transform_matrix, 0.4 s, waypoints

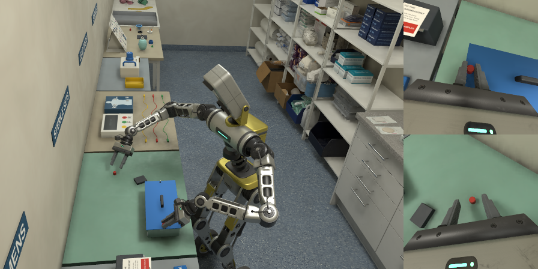R 514 -404 52, 64 42 -64, 55 -84 0, 50. L 533 156 104, 69 -35 -63, -45 -89 0, 17. Base. Camera 1154 1161 1348, -52 -66 -54, -81 57 8
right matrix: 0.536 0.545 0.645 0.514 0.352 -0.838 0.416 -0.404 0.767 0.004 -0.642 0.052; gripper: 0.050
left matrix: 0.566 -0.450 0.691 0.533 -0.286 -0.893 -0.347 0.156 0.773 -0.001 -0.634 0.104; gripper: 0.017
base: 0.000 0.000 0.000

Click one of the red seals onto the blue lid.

right matrix: 0.537 0.545 0.644 0.514 0.354 -0.839 0.414 -0.404 0.766 0.006 -0.643 0.052
left matrix: 0.565 -0.449 0.692 0.531 -0.286 -0.893 -0.347 0.157 0.774 -0.002 -0.633 0.090; gripper: 0.000
